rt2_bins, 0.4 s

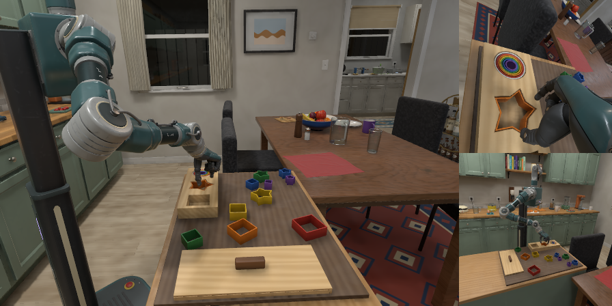R 336 -279 82, 0 1 -100, 97 25 0, 39, tips 16 11 124, 15 83 125, 7 45 63, -10 43 56, -22 41 51. Base. Camera -205 -971 492, 65 68 -34, 72 -70 -2

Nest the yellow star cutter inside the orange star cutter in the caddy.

0 163 76 132 127 128 159 152 128 128 128 128 128 128 128 127 135 128 127 133 128 127 133 128 128 128
